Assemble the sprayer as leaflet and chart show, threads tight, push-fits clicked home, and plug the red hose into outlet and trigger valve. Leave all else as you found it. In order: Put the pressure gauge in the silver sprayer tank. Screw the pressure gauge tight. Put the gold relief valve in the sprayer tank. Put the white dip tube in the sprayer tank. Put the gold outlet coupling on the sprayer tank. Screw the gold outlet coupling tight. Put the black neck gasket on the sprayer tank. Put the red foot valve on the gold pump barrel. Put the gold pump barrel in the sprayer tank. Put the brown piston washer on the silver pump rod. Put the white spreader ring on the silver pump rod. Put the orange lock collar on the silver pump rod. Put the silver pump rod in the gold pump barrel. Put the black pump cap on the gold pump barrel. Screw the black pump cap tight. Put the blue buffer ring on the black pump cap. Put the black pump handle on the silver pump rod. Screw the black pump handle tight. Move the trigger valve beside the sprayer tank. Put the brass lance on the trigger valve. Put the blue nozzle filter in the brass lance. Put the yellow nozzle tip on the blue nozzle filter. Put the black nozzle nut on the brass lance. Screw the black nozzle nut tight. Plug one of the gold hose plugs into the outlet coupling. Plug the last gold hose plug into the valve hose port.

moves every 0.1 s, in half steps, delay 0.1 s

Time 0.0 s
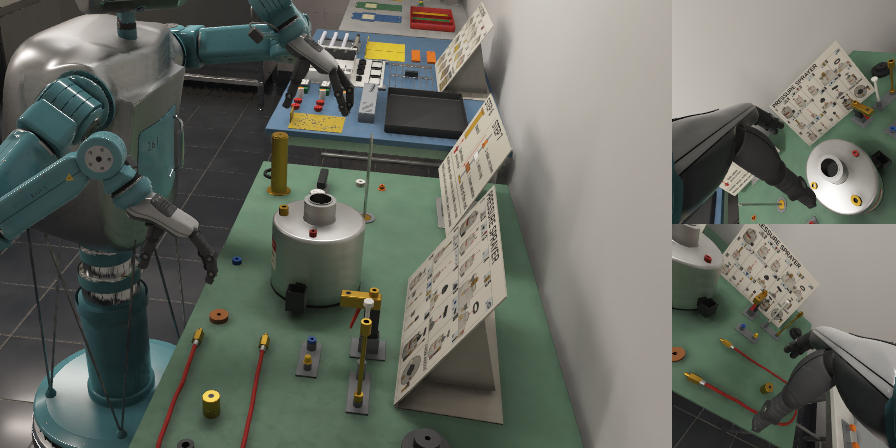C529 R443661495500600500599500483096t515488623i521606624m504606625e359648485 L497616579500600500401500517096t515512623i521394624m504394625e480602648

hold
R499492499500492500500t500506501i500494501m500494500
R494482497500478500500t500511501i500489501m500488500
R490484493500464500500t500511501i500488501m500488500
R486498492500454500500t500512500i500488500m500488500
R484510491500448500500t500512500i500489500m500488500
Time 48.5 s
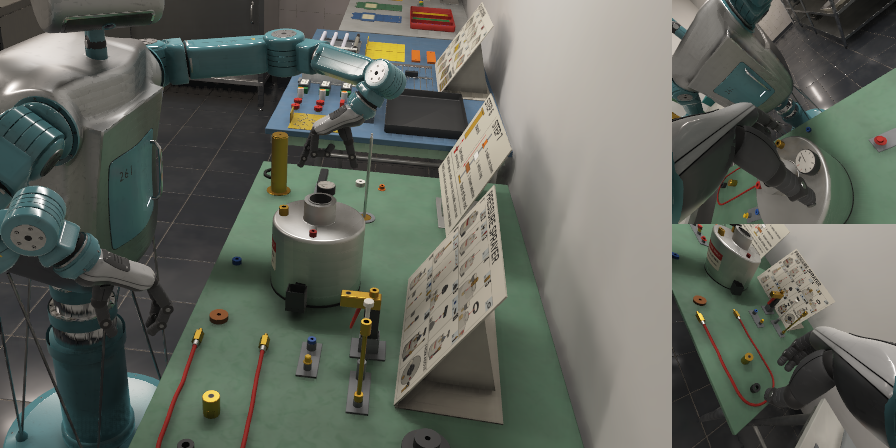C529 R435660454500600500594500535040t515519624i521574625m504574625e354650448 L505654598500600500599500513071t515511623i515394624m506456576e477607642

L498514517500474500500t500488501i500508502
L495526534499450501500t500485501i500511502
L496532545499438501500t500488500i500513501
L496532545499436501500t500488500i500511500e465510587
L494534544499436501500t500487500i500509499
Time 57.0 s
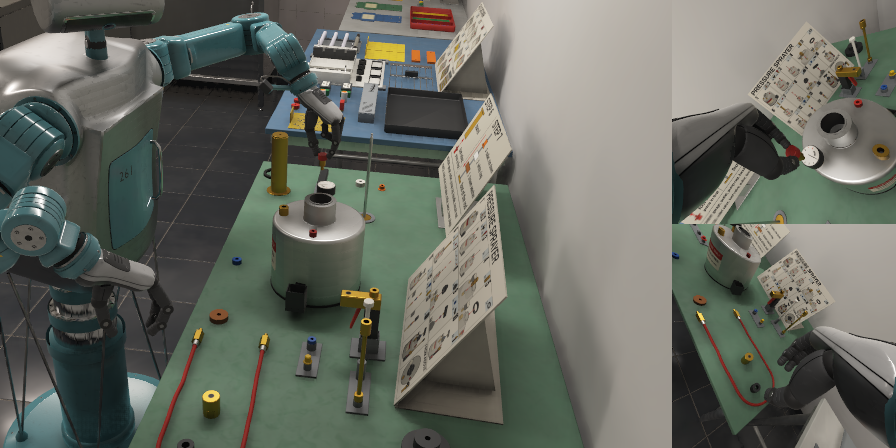C529 R435660454500600500594500534040t515519624i521574625m504574625e354650448 L502649598502600498410503543006t515468624i516438625m507455563e456607680

L488500390
L494500390499500501500e555484398
L498506397
L500518412
L500542439
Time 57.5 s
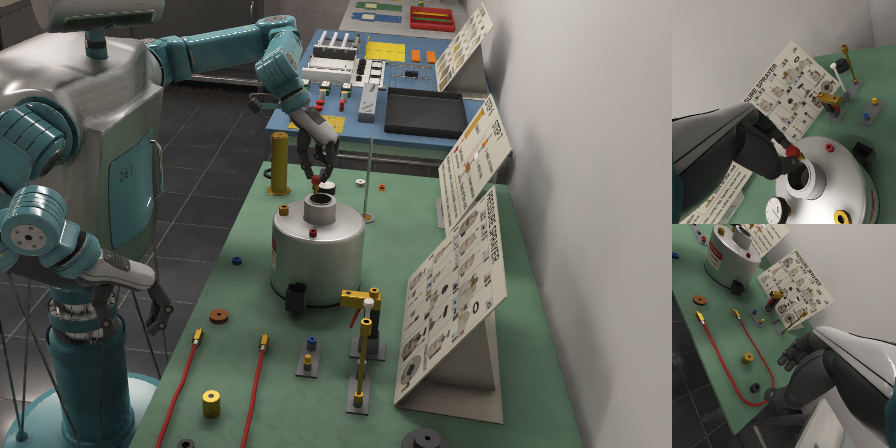C529 R435660454500600500594500534040t515519624i521574625m504574625e354650448 L499650569501600498410502543006t515468624i516438625m507455563e473603654

L500568470
L500564492
L500532500
hold
hold
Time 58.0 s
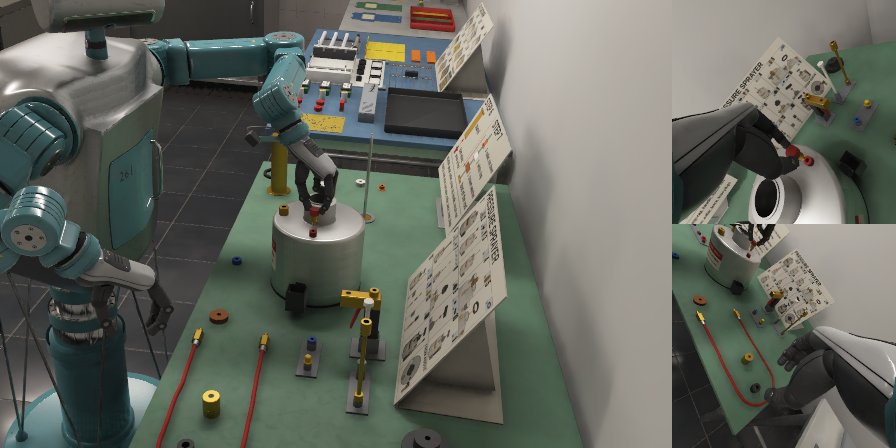C529 R435660454500600500594500535040t515519624i521574625m504574625e354650448 L499662560501600498410502543006t515468624i516438625m507455563e476610646

L500500500
L500506500
L499514499
L499516499499500501500e500502500
L500508500
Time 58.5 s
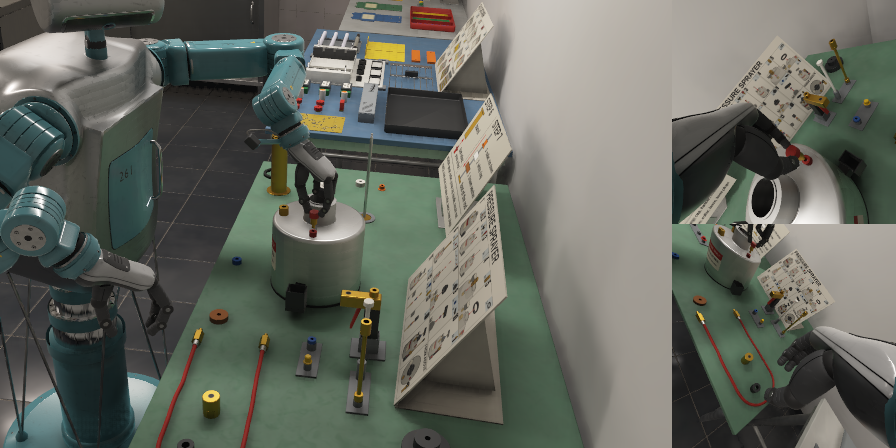C529 R435660454500600500594500534040t515519624i521574625m504574625e354650448 L499664560501600498410502543006t515468624i516438625m507455563e476611646

hold
hold
hold
L500504500
L500506500
hold
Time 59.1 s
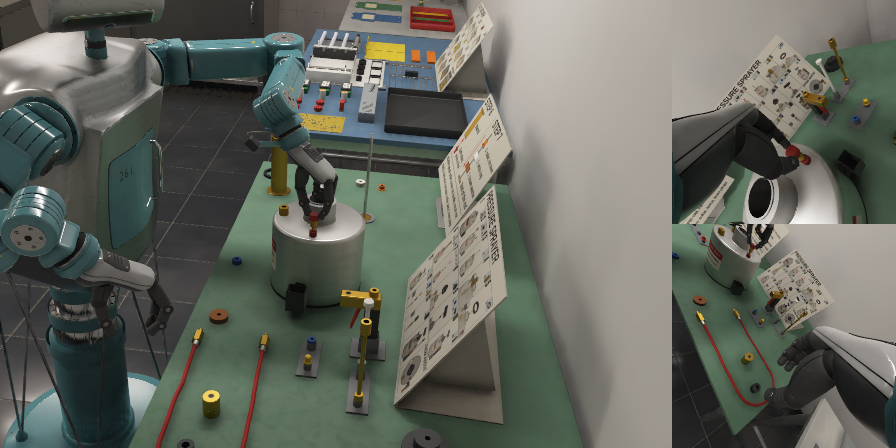C529 R435660454500600500594500534040t515519624i521574625m504574625e354650448 L499665560501600497410502543006t515468624i516438625m507455563e476611646

hold
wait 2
L500504500501500499500t502492498i501508498
L499506501501500496500t502486496i502514496
L499508501501500493500t502484495i502516495
L500510500t502483495
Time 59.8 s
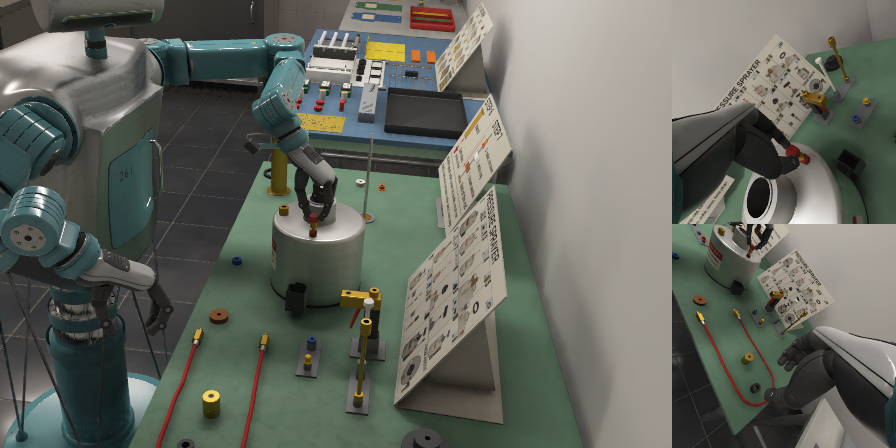C529 R435660454500600500594500534040t515519624i521574625m504574625e354650448 L499666560502600498410503543006t516468624i516439625m507455563e476611646

L500514500i503516494
L500516500
L500516503
L500518503
L501518501
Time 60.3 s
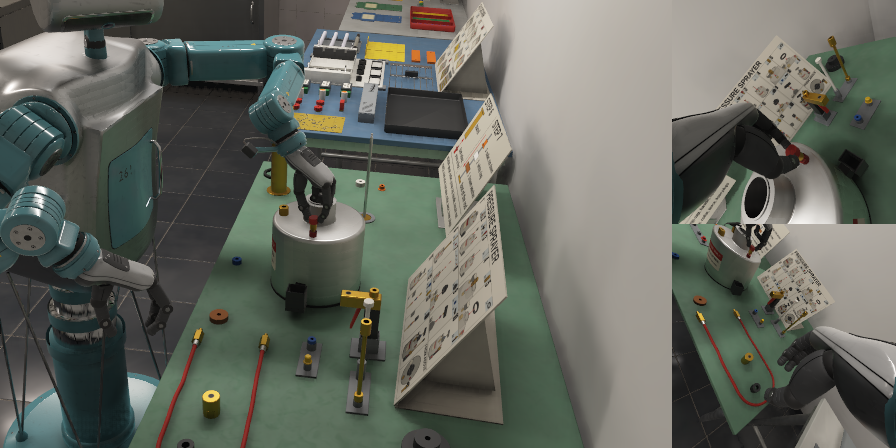C529 R435660454500600500594500535040t515519624i521574625m504574625e354650448 L499667560505600497410505543005t516467624i516439625m507455563e476612646

hold
hold
L500516503
L499518504
L499520504
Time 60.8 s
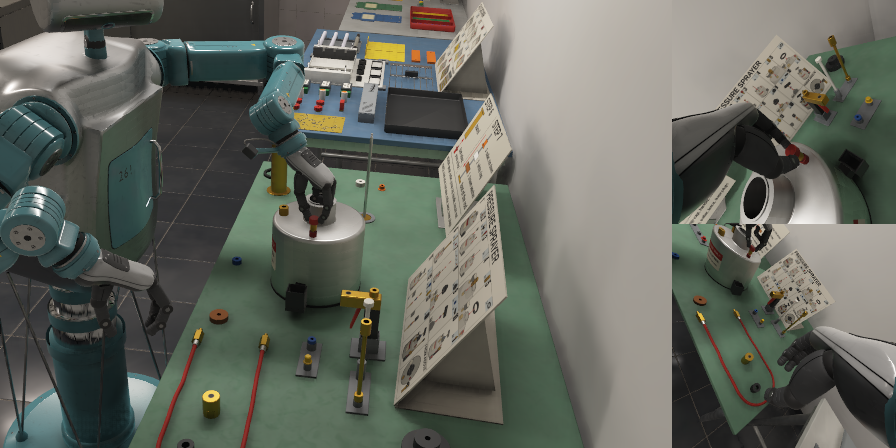C529 R435660454500600500594500534040t515519624i521574625m504574625e354650448 L499667560505600497410505543005t516467624i516439625m507455563e477612646

L499518501
hold
hold
hold
L500510503
L500506503
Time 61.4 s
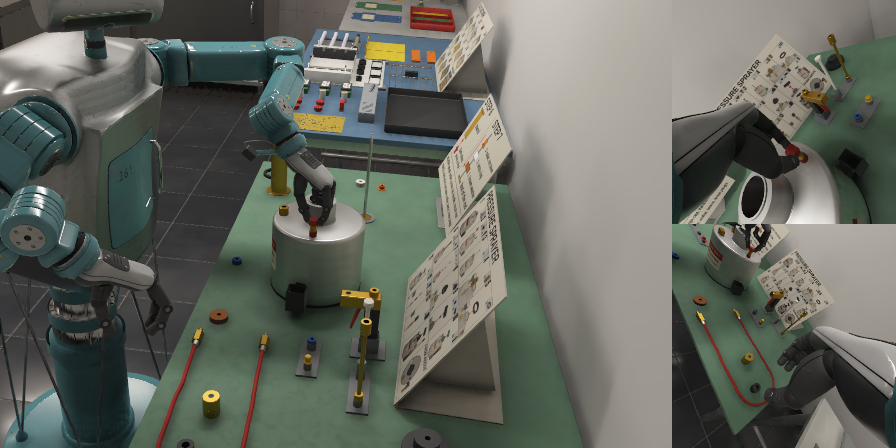C529 R435660454500600500594500534040t515519624i521574625m504574625e354650448 L499668561505600497410505543005t516467624i516439625m507455563e476613646

L500502500
L500498500
hold
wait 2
L500504500
hold
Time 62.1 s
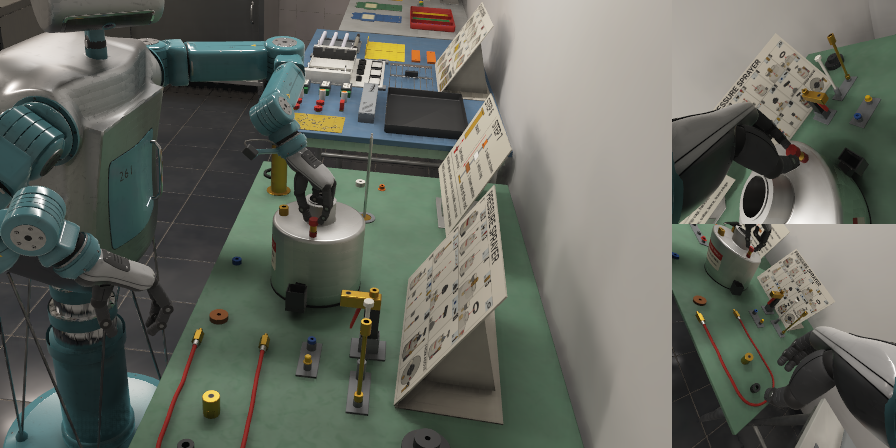C529 R435660454500600500594500535040t515519624i521574625m504574625e354650448 L499668561504600498410505543005t516468624i516440625m507455563e477613646

hold
Lt501487496i501512497
Lt500496499i500504499
Lt500501500i500499500
Lt500501500
Lt500502500i500498500
Lt500502500i500498500
Lt500506500i500495500m500500502
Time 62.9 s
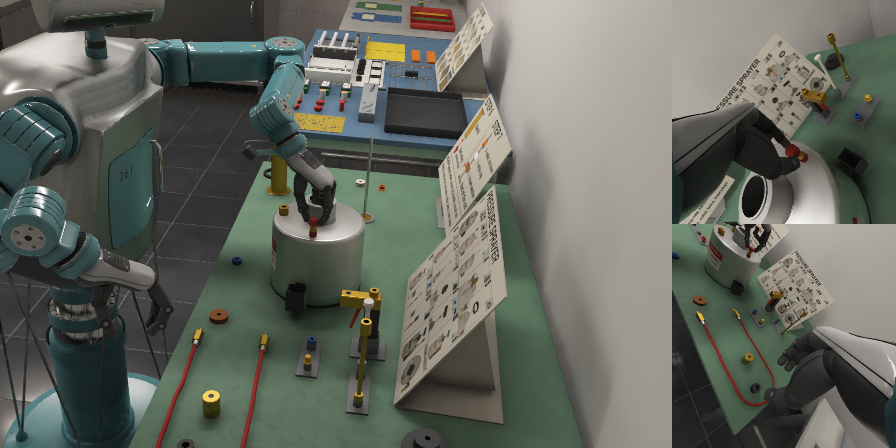C529 R435660454500600500594500534040t515519624i521574625m504574625e354650448 L499668561504600498410505543009t516470624i516437625m507455563e477613646

Li500495500m500501506
Lm500502507
Lm499501507
L500496500i499499500m499500505
L500476500m500500502
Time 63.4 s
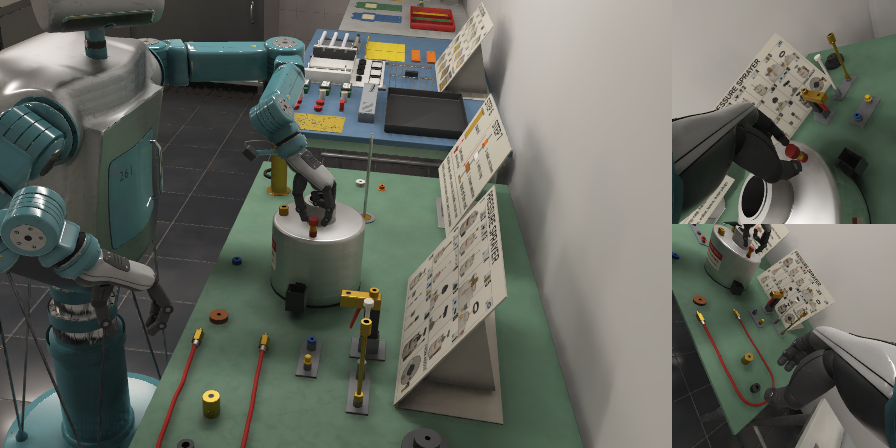C529 R435660454500600500594500534040t515519624i521574625m504574625e354650448 L499668561504600498410505543016t516475624i516431625m506457571e477613646

L500458500m500500502
L500466500m500499502
hold
hold
hold
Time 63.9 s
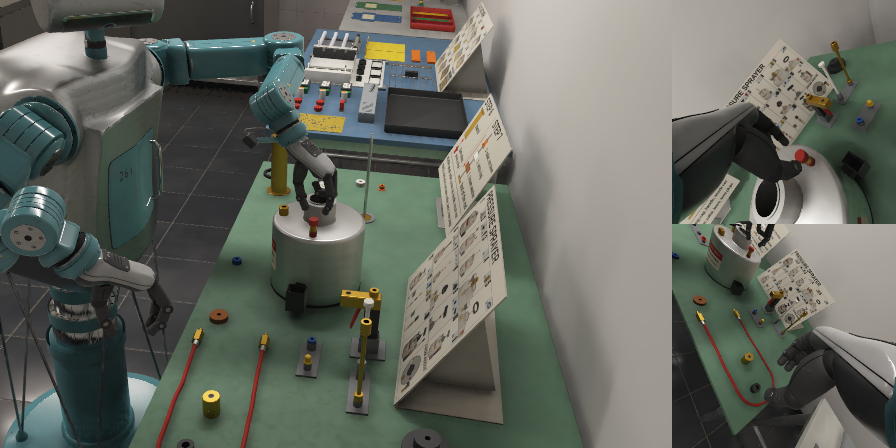C529 R435660454500600500594500535040t515519624i521574625m504574625e354650448 L499662561504600498410505543017t516475624i515431625m506456574e476610646

hold
hold
hold
L499502499
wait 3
L491484527500502500500t500501500i500499500e491484527
L481470556500506500500e479476560
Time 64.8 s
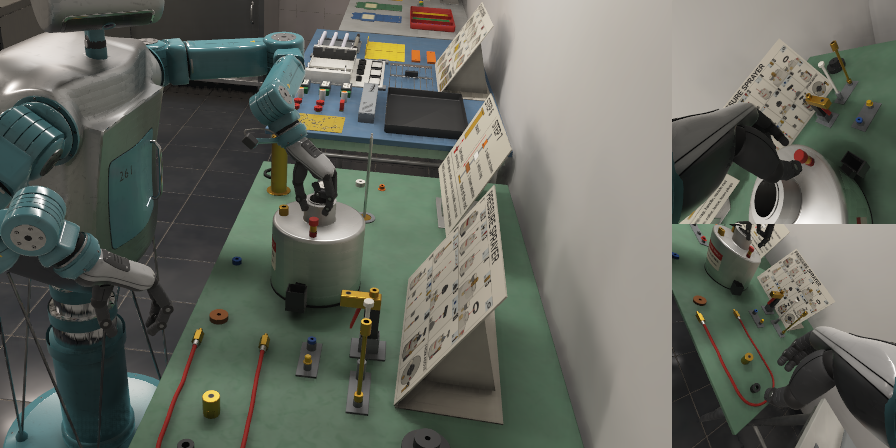C529 R435660454500600500594500534040t515519624i521574625m504574625e354650448 L499662561504600498410504543017t516475624i515431625m506456574e476610646

L471476580501508501500
L465492593501508501500
L463498597501508501500
L468500599500508503500
L485500595502508504500
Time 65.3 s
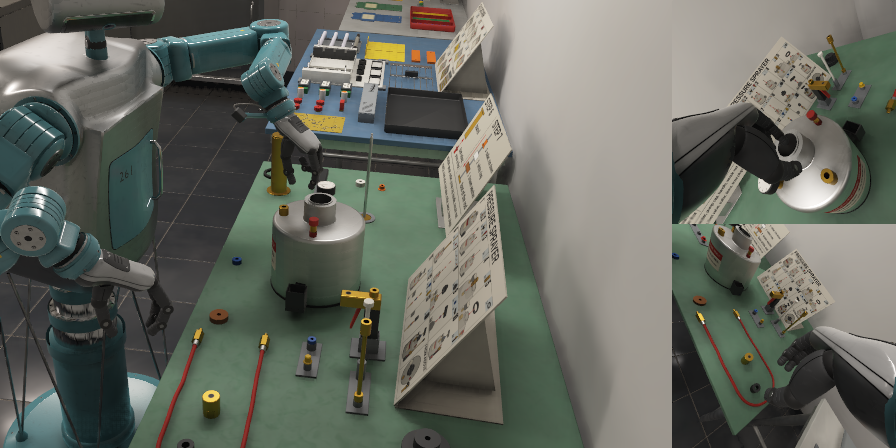C529 R435660454500600500594500535040t515519624i521574625m504574625e354650448 L491658584504600498413504549018t515476624i515430625m506456574e466608668

L503502593503510503500
L509500599503510503500e412508579
L503500607501508501500e398508577
L492500616501508501500
L480500621501510501500
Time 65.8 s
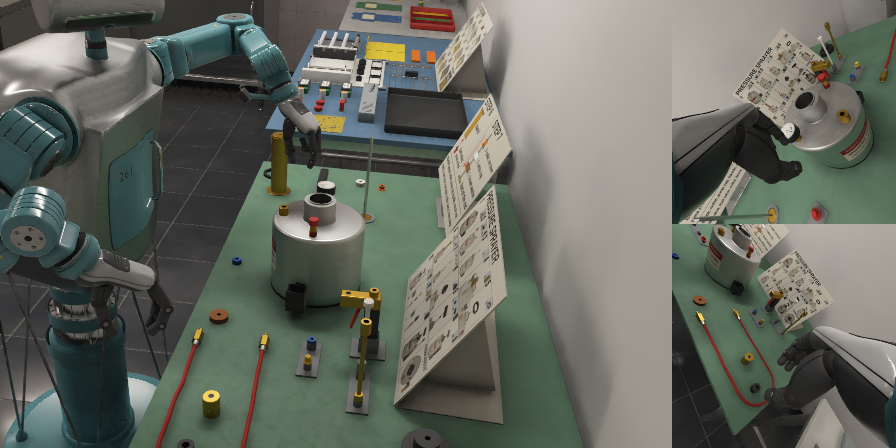C529 R435660454500600500594500535040t515519624i521574625m504574625e354650448 L490658611502600499417502556018t515476624i515430625m506456574e443611691

L467500620500510503500
L454502616503508503500
L449508603503508503500
L450518585501508501500e393522506
L464538556e424516500
